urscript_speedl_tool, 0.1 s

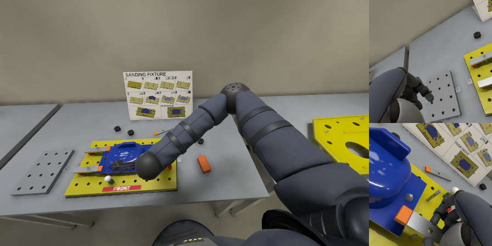R -116 516 255, 0 100 0, -6 0 100, 10, tips 17 29 107, 18 63 108, 6 45 63, -10 43 56, -22 42 51. L -529 298 110, 0 100 0, 32 0 -95, 20, tips 15 -23 124, 15 -71 125, 6 -43 74, -10 -40 66, -21 -39 60. Base. Head -14 46. Camera 600, 0 72 69, 100 0 0

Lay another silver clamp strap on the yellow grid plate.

speedl(in_tool([0.003, 0.005, 0.004, 0.00, 0.04, 0.00]), a=5) # right
rq_move(255) # right
set_thumb([0.000, 0.000, 0.000]) # right
set_index([0.000, 0.000, 0.000]) # right
set_middle([0.000, 0.000, 0.000]) # right
set_ring([0.000, 0.000, 0.000]) # right
set_little([0.000, 0.000, 0.000]) # right
speedl(in_tool([0.000, 0.000, 0.000, 0.00, 0.00, 0.00]), a=5) # left
rq_move(203) # left
set_thumb([0.000, 0.000, 0.000]) # left
set_index([0.000, 0.000, 0.000]) # left
set_middle([0.000, 0.000, 0.000]) # left
set_ring([0.000, 0.000, 0.000]) # left
set_little([0.000, 0.000, 0.000]) # left
set_base([0.000, 0.000, 0.00])
set_head([0.00, 0.00])
